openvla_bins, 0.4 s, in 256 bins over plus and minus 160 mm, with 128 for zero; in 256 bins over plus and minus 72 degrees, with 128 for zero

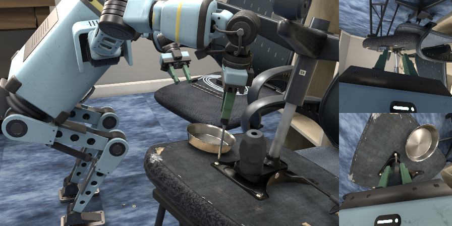R 139 -6 936, -12 88 47, 6 -46 88, 26. L 49 -125 1424, 29 81 -51, 94 -14 31, 40. Camera 1227, 1 -90 -44

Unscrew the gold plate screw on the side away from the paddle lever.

131 126 132 118 205 169 0 128 128 128 128 128 128 94
